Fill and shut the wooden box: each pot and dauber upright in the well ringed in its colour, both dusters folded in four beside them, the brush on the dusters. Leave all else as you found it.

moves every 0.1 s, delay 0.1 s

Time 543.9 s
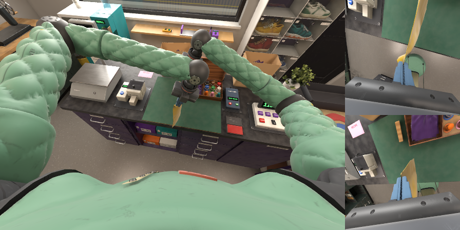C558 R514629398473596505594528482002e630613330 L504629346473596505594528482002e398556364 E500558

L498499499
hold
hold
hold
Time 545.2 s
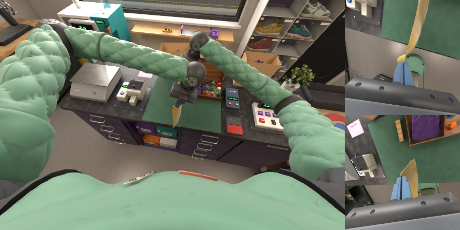C558 R512632399473596505595527482002e628615330 L502632346473596505595527483002e395559363 E500558

R488510502 L488510501
R487507501500500499500 L487508501500500499500
R486506501 L486506501500500499500
R485504502500500499500 L485505500500500498500
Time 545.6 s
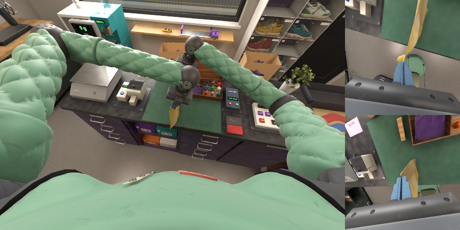C558 R507637400474597505595526482002e623617332 L498637348475597505595526483002e388561361 E500558

R484503502500500498500 L484504501e480501492
R483503502 L483503501e483497493
R483503502 L483503502e482498493
R483502502 L484502502
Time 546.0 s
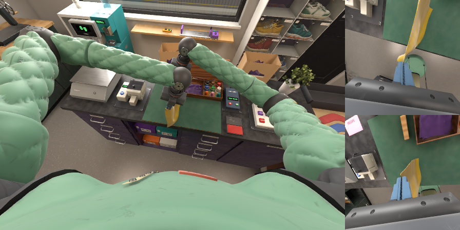C558 R501639401476597504595524482002e617618336 L491639349476597505595524482002e381560357 E500558

R484501502 L484501502
R483501502 L484502501
R484501502 L484502501
R484501502 L484502501
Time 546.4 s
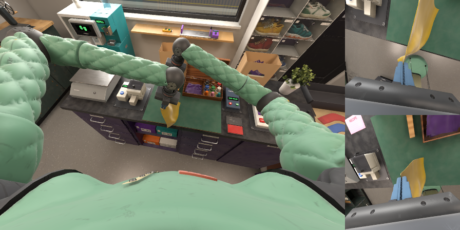C558 R494640403476597504595524482002e611618339 L484640350476597505595524483002e374560354 E500558

R484502502 L484502501
R485503502 L484503501
R485503502 L485503502
R485504502 L485504502
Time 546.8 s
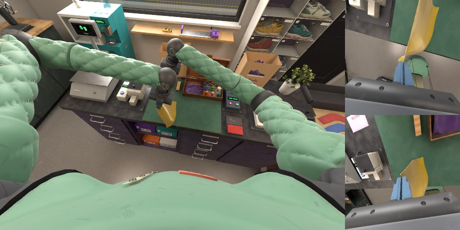C558 R487642404476597504595524482002e605619341 L477642351476597505595524482002e367560350 E500558

R486505502 L486505502
R486505501 L486506501
R486506501 L486506501e488500492
R486507501 L486506501e488499492
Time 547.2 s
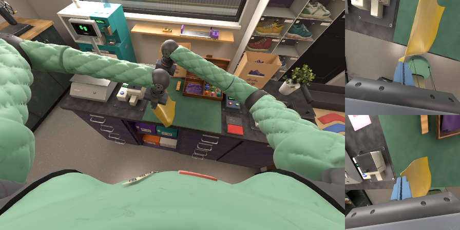C558 R480645405476597504595524482002e600620343 L470645352476597504595524482002e361561346 E500558

R487506501 L488506501
R488507502 L488508501
R488508502 L488508502
R488509501501500501500 L488508502
